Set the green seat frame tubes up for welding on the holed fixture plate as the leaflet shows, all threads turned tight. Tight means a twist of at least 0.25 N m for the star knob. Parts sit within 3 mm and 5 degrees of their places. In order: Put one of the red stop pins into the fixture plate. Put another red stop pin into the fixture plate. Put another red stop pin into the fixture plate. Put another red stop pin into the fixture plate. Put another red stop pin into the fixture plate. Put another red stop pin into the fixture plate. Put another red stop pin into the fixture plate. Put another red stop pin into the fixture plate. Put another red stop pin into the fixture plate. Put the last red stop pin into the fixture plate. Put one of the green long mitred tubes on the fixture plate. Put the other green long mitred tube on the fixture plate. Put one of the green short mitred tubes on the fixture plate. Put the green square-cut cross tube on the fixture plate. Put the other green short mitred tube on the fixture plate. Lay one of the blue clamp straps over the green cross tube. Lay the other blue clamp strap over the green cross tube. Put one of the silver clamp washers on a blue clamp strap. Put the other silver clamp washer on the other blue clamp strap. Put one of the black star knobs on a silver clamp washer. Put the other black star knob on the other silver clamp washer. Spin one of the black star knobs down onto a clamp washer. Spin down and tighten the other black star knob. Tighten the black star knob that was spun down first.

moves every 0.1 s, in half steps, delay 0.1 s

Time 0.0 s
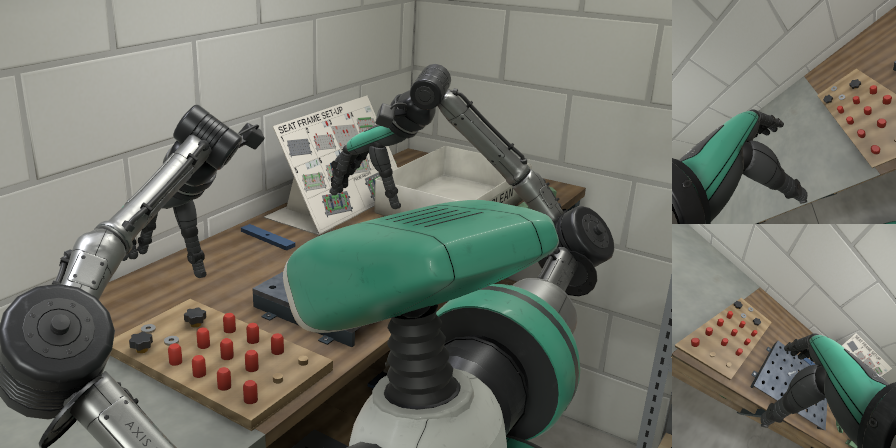C523 R513616548500600500418500557096t515488623i521606624m504606625r487607622l472604602e593624518 L444616486500600500582500443096t515512623i521394624m504394625r487393622l472396602e438594394

hold
B500498500
B501492499
R502500501 B502483499
L504500506 B503474498
B504466497
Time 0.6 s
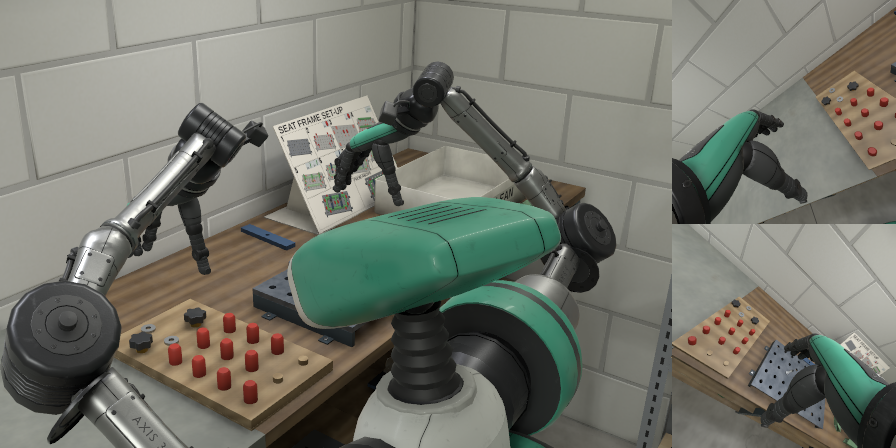C523 R515616552500600500418500557096t515488623i521606624m504606625r487607622l472604602e595624521 L446616489500600500582500443096t515512623i521394624m504394625r487393622l472396602e440594397

B504459496
B505453496
B506449496
B506446496
B506443495
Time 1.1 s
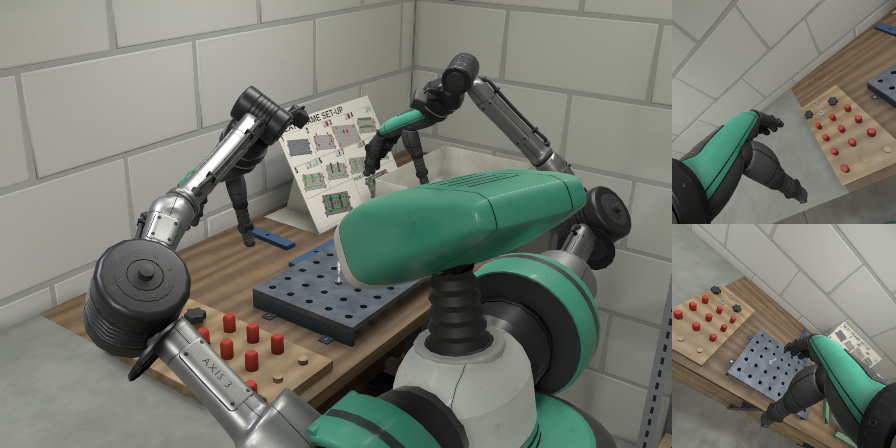C523 R529616574500600500419500559096t515488623i521606624m504606625r487607622l472604602e608624541 L460616513500600500581500441096t515512623i521394624m504394625r487393622l472396602e451594419

B506441495
B506440495
B506441495
B506444495
B506448496
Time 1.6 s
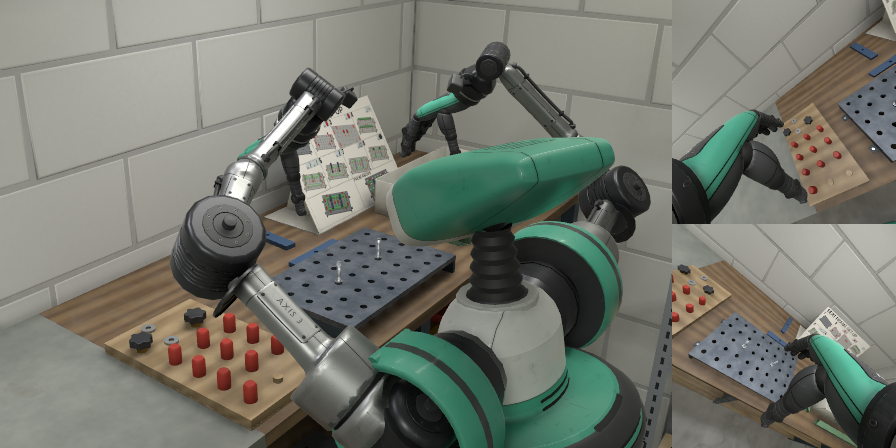C523 R548616603499600499420500560096t515488623i521606624m504606625r487607622l472604602e626624567 L478616543500600500580500440096t515512623i521394624m504394625r487393622l472396602e467594448

B505453496
B504459496
B504466497
B503473498
B502481498
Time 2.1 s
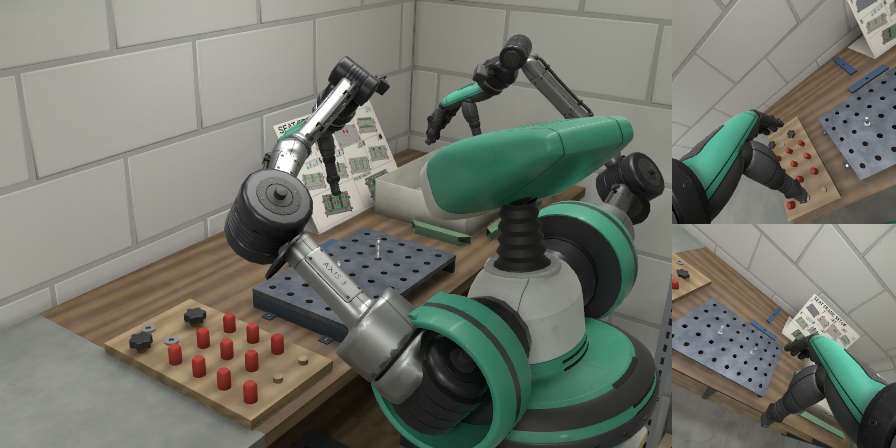C523 R562616623499600499421500561096t515488623i521606624m504606625r487607622l472604602e640624588 L491616564500600500579500439096t515512623i521394624m504394625r487393622l472396602e479594471

B501489499
hold
hold
hold
hold
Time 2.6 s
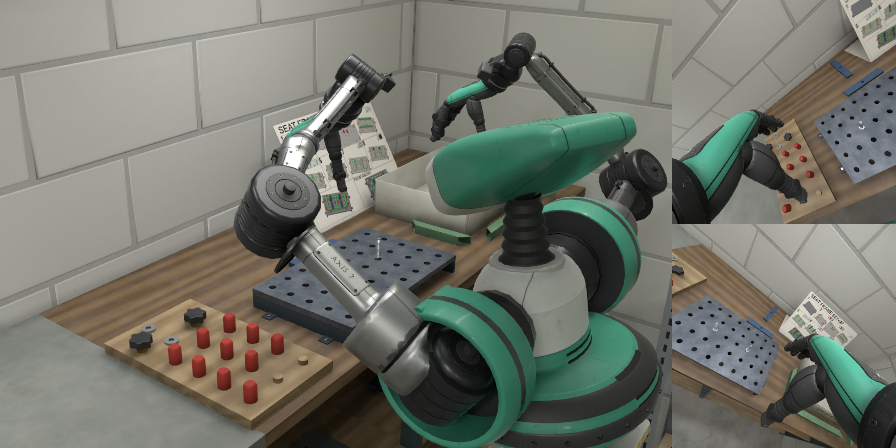C523 R564616626500600500421500561096t515488623i521606624m504606625r487607622l472604602e643624592 L492616567500600500579500439096t515512623i521394624m504394625r487393622l472396602e482594476

hold
E501501
E511508
E527520
E537527
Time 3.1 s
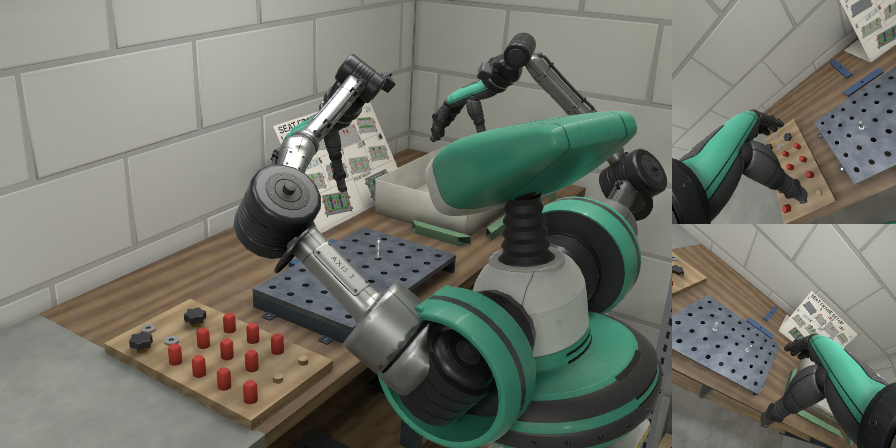C523 R564616626500600500421500561096t515488623i521606624m504606625r487607622l472604602e643624592 L492616567500600500579500439096t515512623i521394624m504394625r487393622l472396602e482594476

E530522
hold
hold
hold
hold
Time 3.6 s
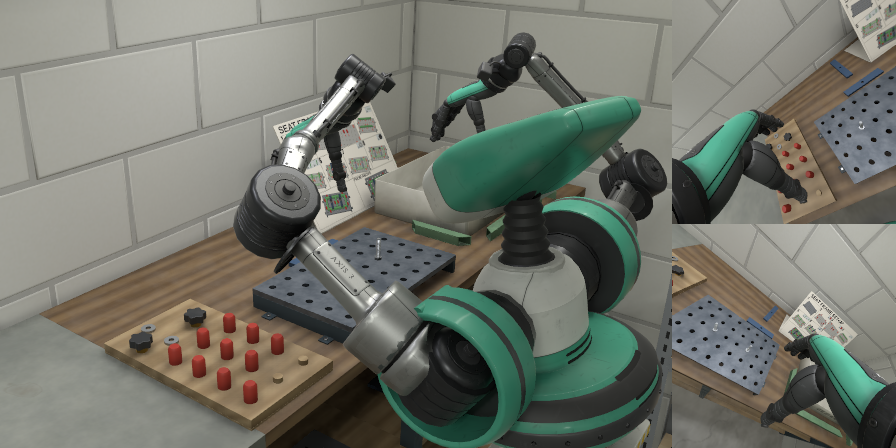C523 R564616626500600500421500561096t515488623i521606624m504606625r487607622l472604602e643624592 L492616567500600500579500439096t515512623i521394624m504394625r487393622l472396602e482594476

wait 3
Rr500499500
Ri501500500m501500500r500482501l500495503
Ri502500500r501452490l503467506
Rm502500500r502437461l507440489
Ri502500500r502454449l507441460
Rr502480458l502468454
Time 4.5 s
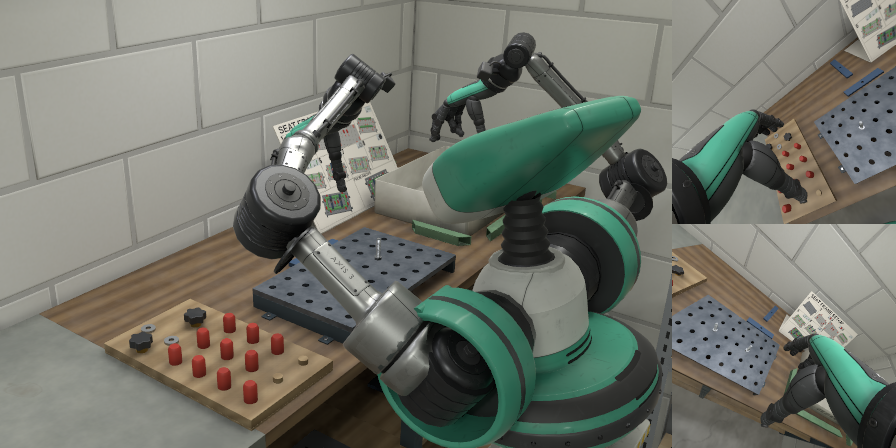C523 R564616626500600500421500561096t515488623i523605624m505606625r489548600l477557603e643624592 L492616567500600500579500439096t515512623i521394624m504394625r487393622l472396602e482594476

Rr501497482l501493468
Rl501501491
Rr500501495l501501496
Rr500501496
R501502498r500500498l500500498
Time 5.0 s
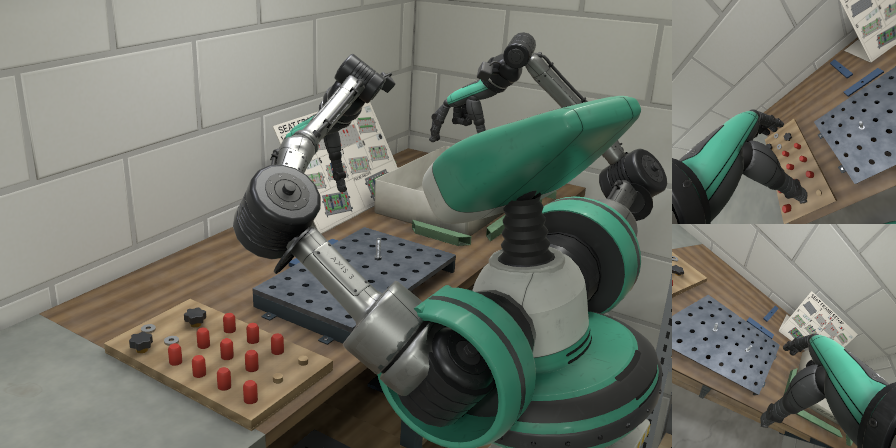C523 R564616626500600500421500561096t515488623i524605624m506606625r490540568l479539561e643624592 L492616567500600500579500439096t515512623i521394624m504394625r487393622l472396602e482594476

R499504497r500500499l500500499
R497506496497502501500
R498508495
R496510494497500501500e502512501
R494512490496500503500e503506499
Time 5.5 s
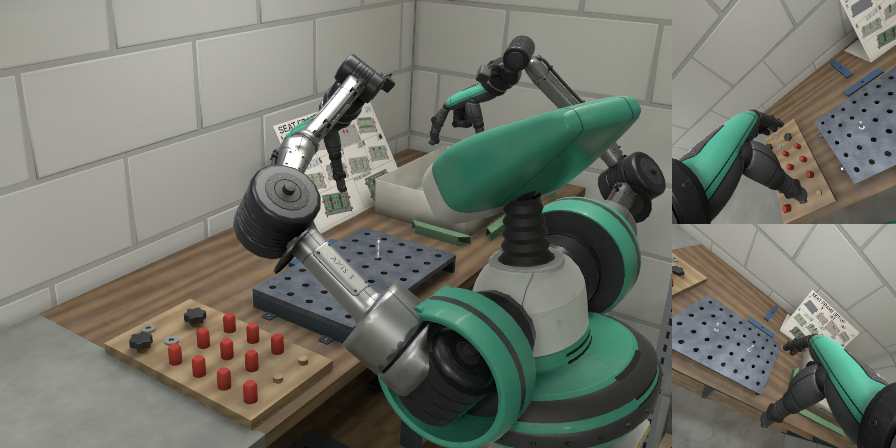C523 R564618625499600498422500562096t515488623i524605624m506606625r490540566l479539560e643626592 L492616567500600500579500439096t515512623i521394624m504394625r487393622l472396602e482594476

R490512488e503508499
R487512486498500504500e497514505
R483516485
R481514481497498501500
R480514478497498501500e490510506 Le502500501
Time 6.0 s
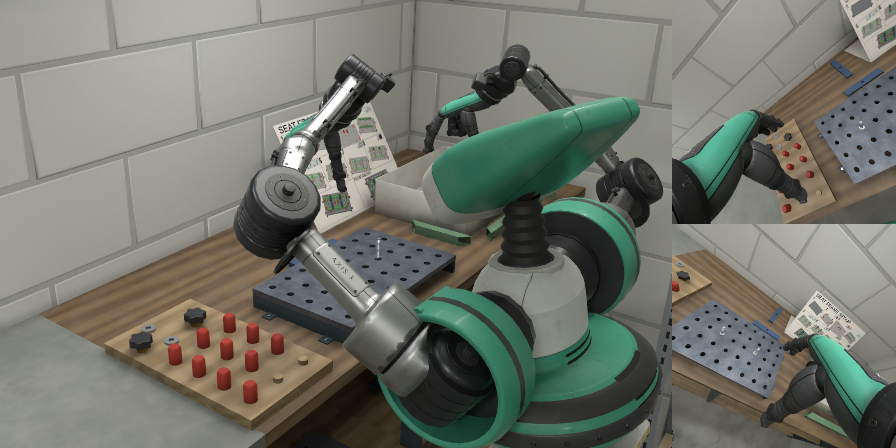C523 R560622622497600496421500562096t515488623i524605624m506606625r490540566l479539560e643629593 L492616567500600500579500439096t515512623i521394624m504394625r487393622l472396602e482594476

R477512475497498501500e484518510
R472508472499494502500e483512511 Le501496498
R472510472500494500500e485504508 Le501502498
R473508470e483506511
R473506473503496499500e483502511
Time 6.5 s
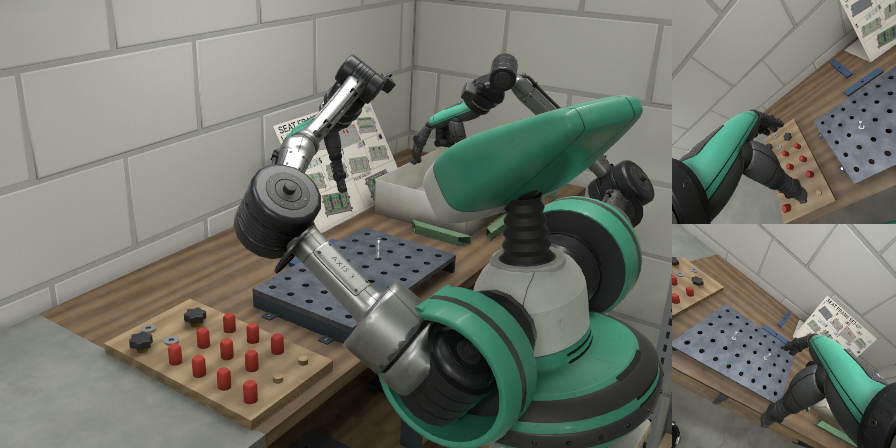C523 R553625615497600495419500559096t515488623i524605624m506606625r490540566l479539560e639631595 L492616567500600500579500439096t515512623i521394624m504394625r487393622l472396602e482594476

R476506472503494499500e487494507 Le502496496
R479502471503494499500e487492507
R482502475503496499500e487492507 Le498506504
R481502479504498497500e490492506
R487502482504498497500e492492503 Le499502502
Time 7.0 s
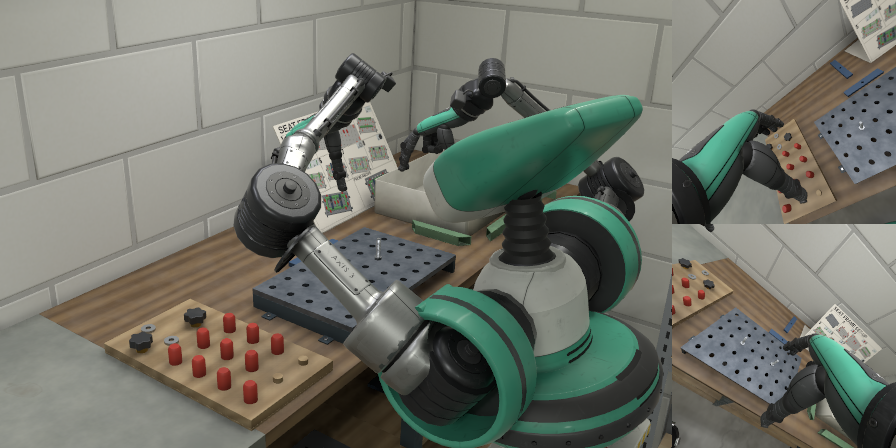C523 R547626608498600497417500555096t515488623i524605624m506606625r490540566l479539560e635630597 L492616567500600500579500439096t515512623i521394624m504394625r487393622l472396602e482593476

R490500484e493494501
R493500487503498499500e495498504
R495500493e496498503
R497500496e500498500
Re502500501
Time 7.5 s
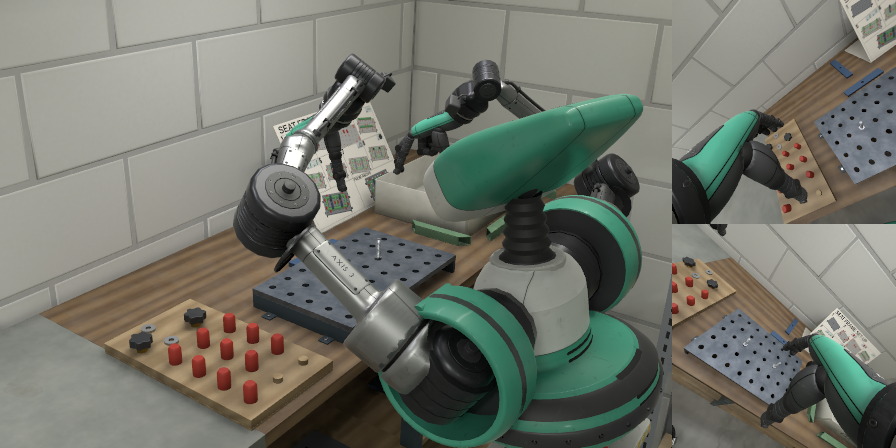C523 R544626604500600500416500554096t515488623i524605624m506606625r490540566l479539560e633629598 L492616567500600500579500439096t515512623i521394624m504394625r487393622l472396602e482593476

hold
hold
R489506486500498500500t500504501i500493501m500496500 L495502484
R476512472500496500500t500510501i500487501m500490500 L488504467500502500500
R458522454500494500500t500511501i500486501m500488500e473498513 L479508444500504500500
R446528439500492500500t500512500i500488500m500488500e462496517 L472512427500504500500
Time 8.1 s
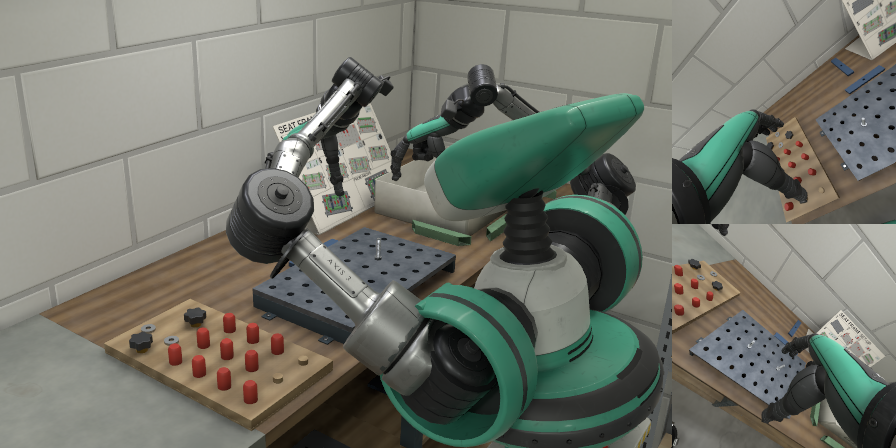C523 R541628601499600499415500552088t515494624i524595626m506600625r490540566l479539560e632629599 L491617563500600500578500438096t515512623i521394624m504394625r487393622l472396602e480594472

R436532427500492500500t500512500i500489500m500488500e445496519 L466514413500506500500
R432536422500492500500t500513500i500489500m500488500 L464516407498506499500
R432536422500492500500t500514500i500490500m500488500 L464514403498506499500
R432538422500490500500i500495500m500490500 L464516403500506500500e479530401
R433538421500490500500t500503500i500496500m500495500 L466516404500506500500e486534396
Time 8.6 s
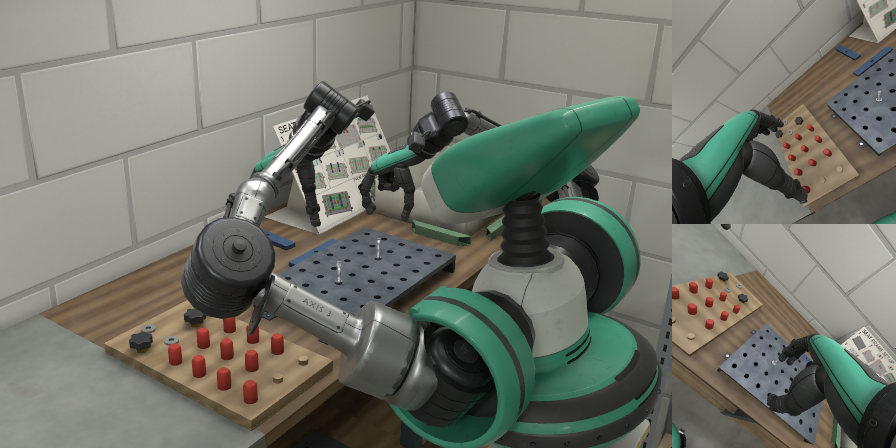C523 R523638581500600499411500545052t515513624i524579626m506581625r490540566l479539560e616628604 L481621538500600500575500434096t515512623i521394624m504394625r487393622l472396602e469601450

R432536422502492501500t500502500m500497500 L464516403498506499500e494538398
R432538422502492501500t500504499i500495499m500498499r500500499l500500499 L464516403498508499500e504540401
R432538422499490502500t500501500i500499500m500499500r500500499l501500500 L464514403498508499500e513542401
R432538422499490502500t500503500i500498500m500497500 L466516404498506499500e521544403
R432538422500490500500t500499500i500502500m500500501r500500501 L466516404500506500500
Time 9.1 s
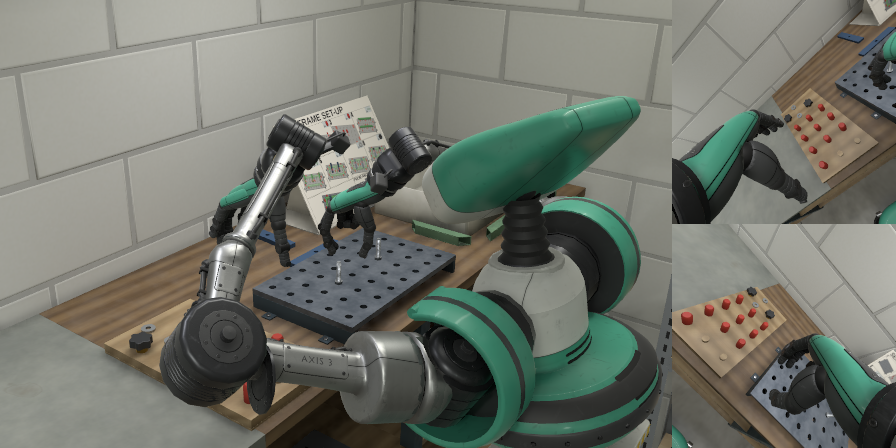C523 R504649559500600500407500537043t515518624i524575625m506577625r490540566l479539559e590629604 L471626512500600500571500429096t515512623i521394624m504394625r487393622l472396602e468612422

R432536422500490500500 L464514403500506500500
R432538422499490502500t500499500m500501500 L464516403498506499500
R432538422499490502500 L464516403498506499500
R432538422499490502500e424506456 L466516404500506500500
R432536422501490503500e425500448 L466516404499506502500
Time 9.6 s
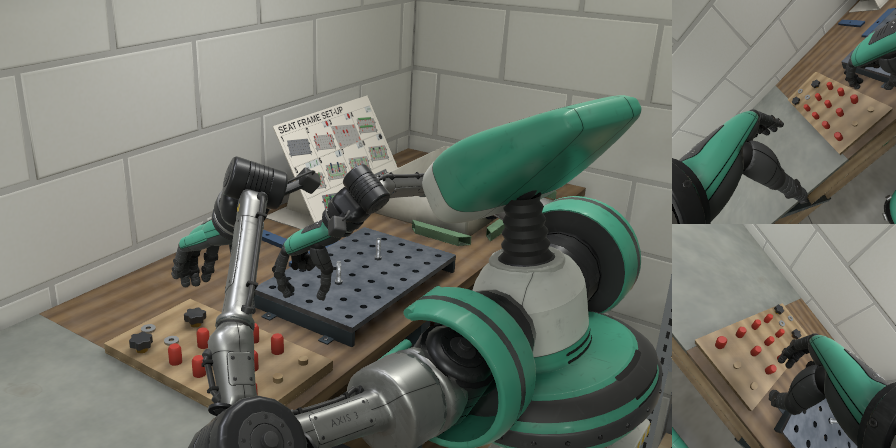C523 R486659538501600500404501528044t515517624i524576625m506576625r490540566l479539560e566631596 L461630486500600501566500425096t515512623i521394624m504394625r487393622l472396602e479625397

R431538424501490503500 L465516406497506501500
R434544428499490502500 L467514411498506499500
R440552433500490500500 L470514422500504500500
R456558450 L478510442500504500500e532522478
R473562470499498502500 L485506459e519518489
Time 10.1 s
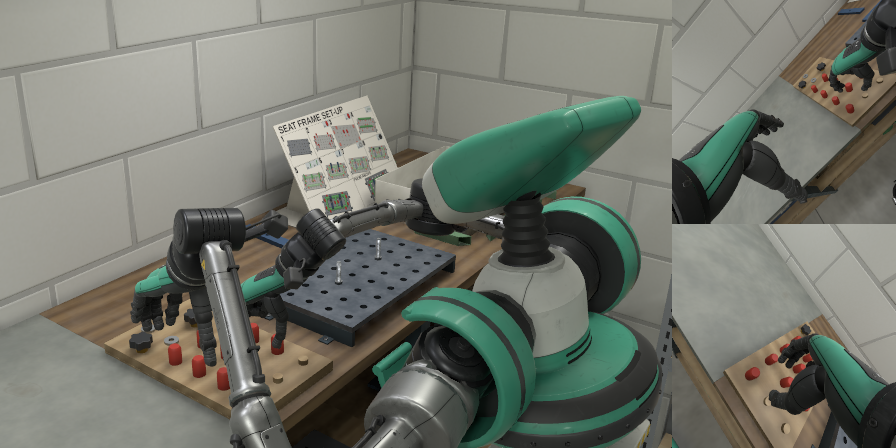C523 R468672518501600500402501519044t515517624i524576625m506576625r490540566l479539560e547634581 L452634463500600501563501422096t515512623i521394624m504394625r487393622l472396602e496635382

R486548488 L494502481
R495528497 L500500496
R499510502
R501504503 L500498500
R500502500
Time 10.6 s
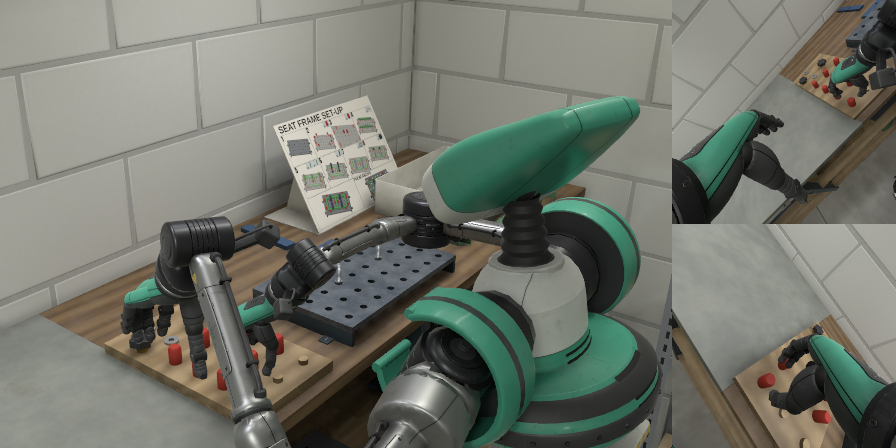C523 R465681515500600500402500519044t515517624i524576625m506576625r490540566l479539560e544639577 L451635459500600500562500422096t515512623i521394624m504394625r487393622l472396602e498637381

R500502500
R500502500
R502502501
R502502501
hold
